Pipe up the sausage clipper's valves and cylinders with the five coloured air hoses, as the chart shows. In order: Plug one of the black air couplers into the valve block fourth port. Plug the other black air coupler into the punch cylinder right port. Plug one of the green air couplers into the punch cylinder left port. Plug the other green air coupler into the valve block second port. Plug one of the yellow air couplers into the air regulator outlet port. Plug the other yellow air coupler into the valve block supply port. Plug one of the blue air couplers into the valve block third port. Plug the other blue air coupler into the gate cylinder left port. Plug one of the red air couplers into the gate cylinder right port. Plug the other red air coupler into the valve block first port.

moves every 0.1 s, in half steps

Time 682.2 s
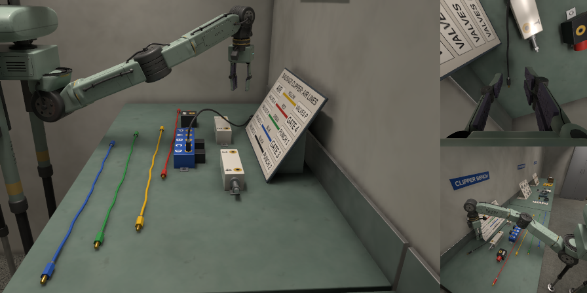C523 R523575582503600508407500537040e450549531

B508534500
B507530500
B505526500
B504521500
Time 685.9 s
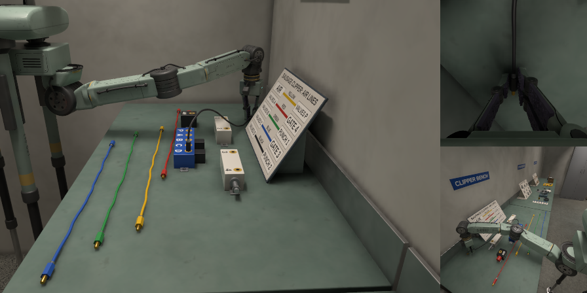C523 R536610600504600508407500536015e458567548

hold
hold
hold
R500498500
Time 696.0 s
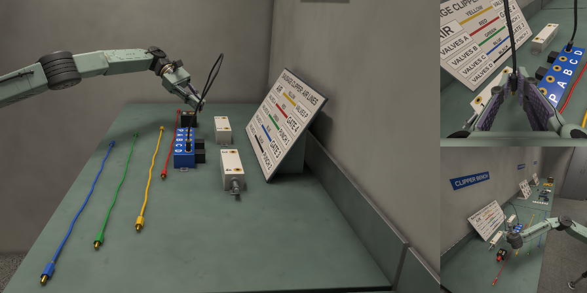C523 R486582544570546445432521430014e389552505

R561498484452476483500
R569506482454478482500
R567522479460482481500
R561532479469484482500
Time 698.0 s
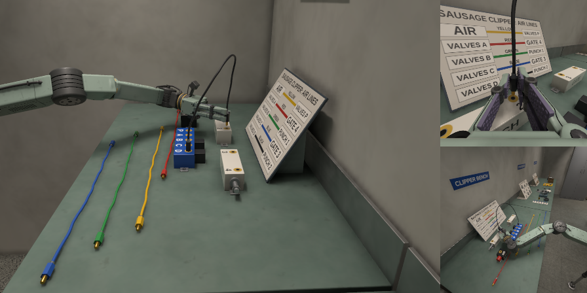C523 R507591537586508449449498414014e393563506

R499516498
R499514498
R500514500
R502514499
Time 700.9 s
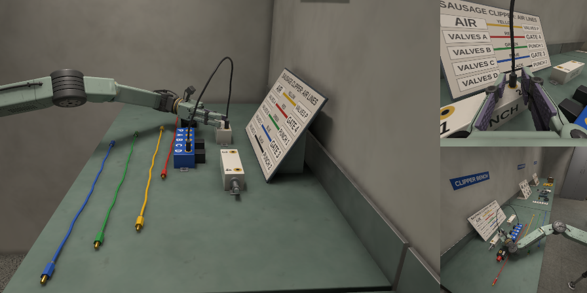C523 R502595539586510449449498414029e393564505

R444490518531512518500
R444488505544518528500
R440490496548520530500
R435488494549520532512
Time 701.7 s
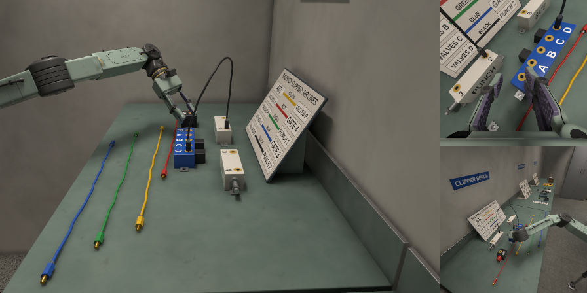C523 R473592538554573458424522439041e389553491

R415506494549524532500
R409514500546526531500e492512446
R397520507546530531500e494520445
R389516514544532532500e491522444
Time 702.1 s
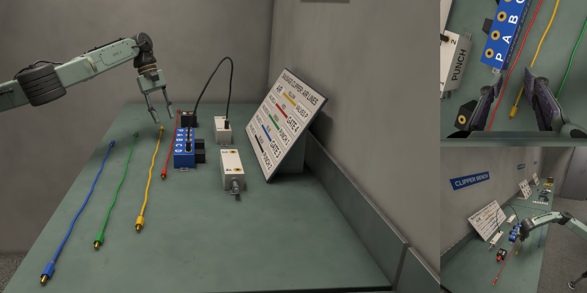C523 R453594539530593478410520462041e387556479

R386504517542532533500e486510447
R394494515538530533500e479500448
R410490512538526533500e483510451
R437504508532522529500
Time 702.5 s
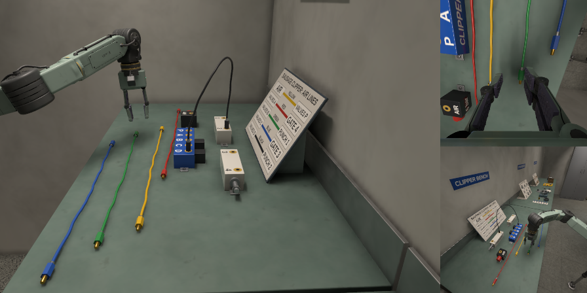C523 R433593541507600501401507485041e384557468

R469524504521514521500
R487530502512506512500
hold
hold
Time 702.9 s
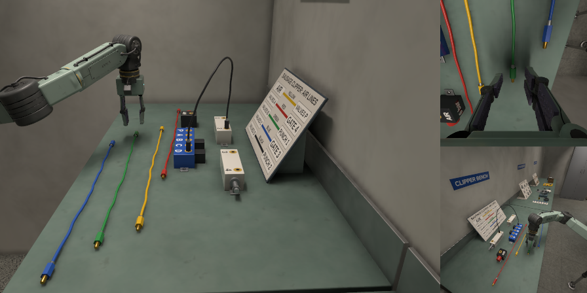C523 R430598541500600509401501490041e384563463

R501498502501500502500
hold
hold
R500520500500502500490
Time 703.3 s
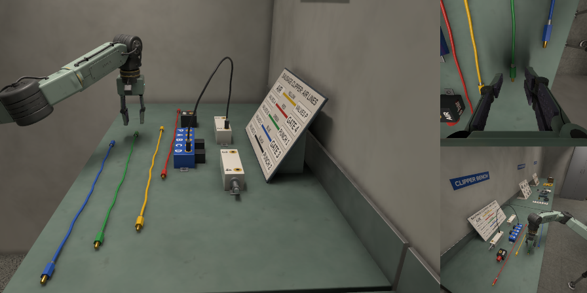C523 R430598542499600509401500490041e384563464

R500542500
R503550501
R501546502e502520495
R500536500e499512494
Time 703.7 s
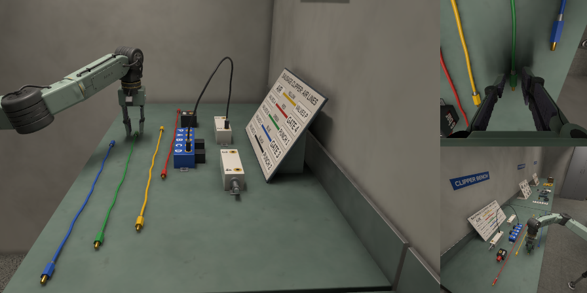C523 R430608542499600509400500490031e384568462

R500524500
R500512500
R500504500
hold
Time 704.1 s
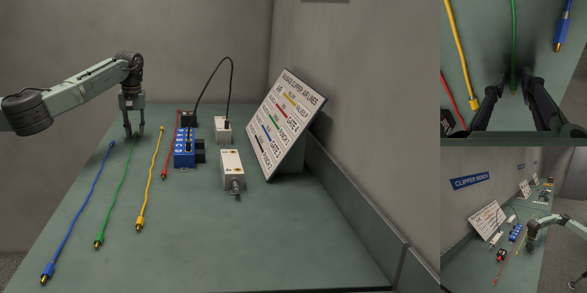C523 R430610542499600509400500490031e384570462

R500500500500500500470
hold
hold
hold
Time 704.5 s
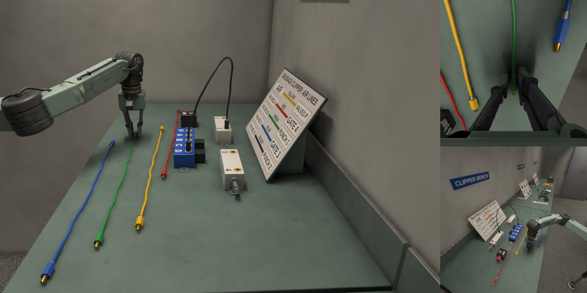C523 R430610542499600509400500490016e384570462

hold
hold
hold
hold
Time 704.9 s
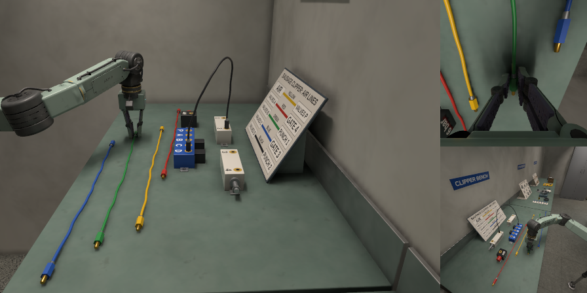C523 R430610542499600509400500490015e384570462

hold
hold
R499494498
R499482498
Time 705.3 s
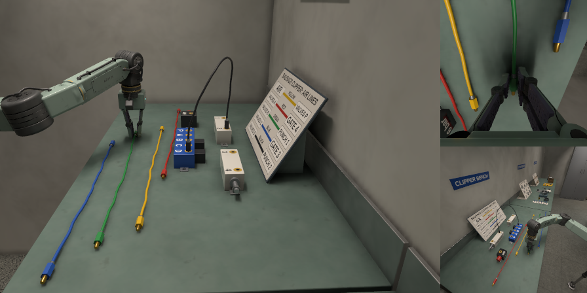C523 R430609542499600509400500490014e384570462

R500468500
R500456500
R500452500
R500458500e496472506
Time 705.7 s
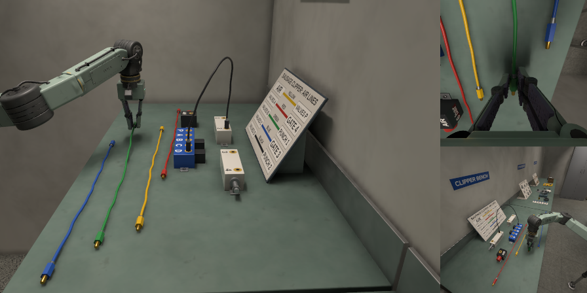C523 R430600542499600509400500491014e384566463

R501470502e499480507
Re499492503
R500498500
hold
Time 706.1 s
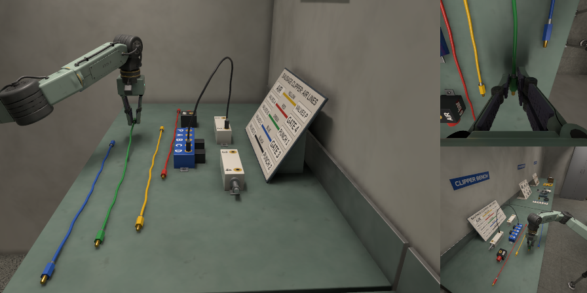C523 R430598542499600509400500490014e384563464

hold
R503496501499498498500
R507484501494494492500
R514472502488486484500
R537474507483476473500
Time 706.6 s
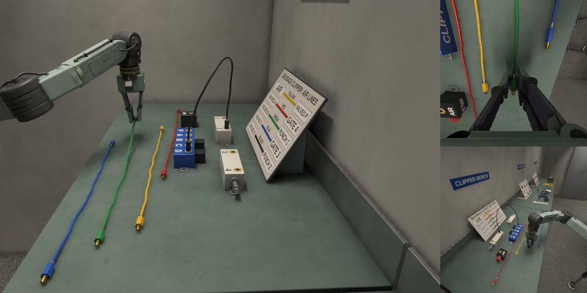C523 R432595542504600505401505485014e384560465

R558486510478470464500
R574496515476466460500e506476531
R581500516476466458500e503478525
R586502518477464456500e503486521
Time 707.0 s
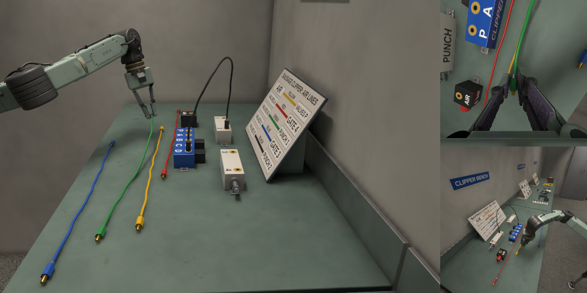C523 R446593545531595493412526460014e385555472

R591502518477464453500e503494516
R589500519478466455500e503498512
R587496520478466455500e504500509
R584494522477464456500e503502505
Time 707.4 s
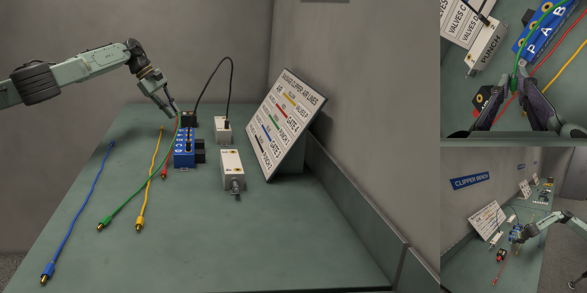C523 R465593549562578490437542435014e386554475

R579492522477466456500e504508503
R577490521477466456500e503508501
R571488519475466457500e501506497
R567484519473466458500
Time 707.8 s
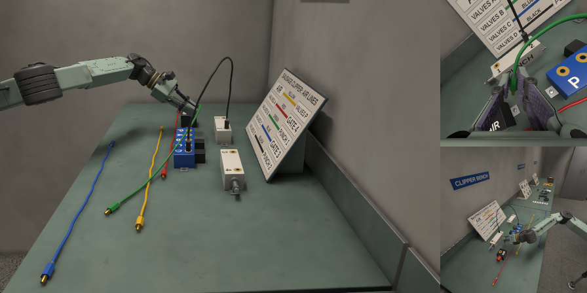C523 R481590554584554497469543415014e387556476

R565482520473464458500
R558484519471464458500
R550486516470466461500
R544490519468466462500
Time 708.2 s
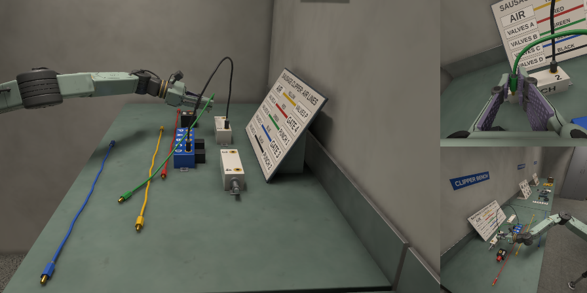C523 R494586558596527511503528404014e387558476

R541494516467466465500
R534500515470466470500
R528508511475472476500
R524520508481480485500
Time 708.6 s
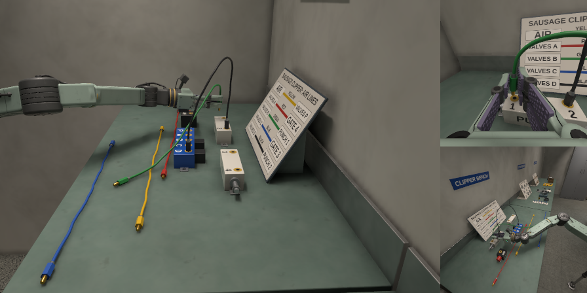C523 R501586562595510529529504404014e388563474

R521526507489490492500
R513520505
hold
R501500497500500500500
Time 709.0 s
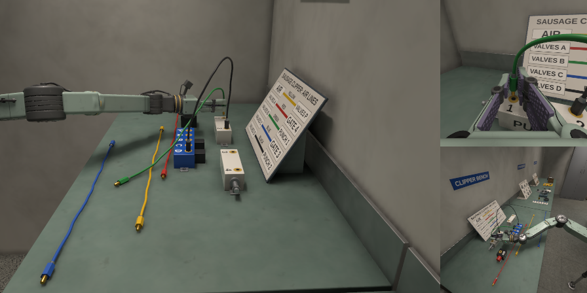C523 R504590563594508533533499406014e389568475

hold
R500502500
R500508500
R502514499497500499500
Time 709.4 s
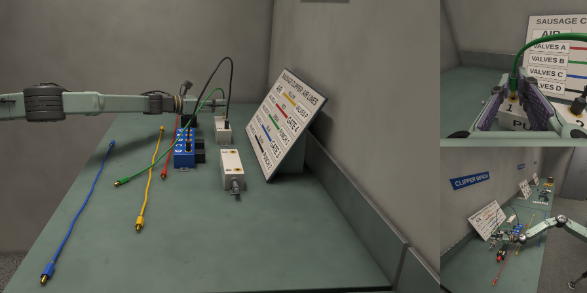C523 R504590563594508533533498406014e389568475

R502516499
R500514500
R500514500
R500514500
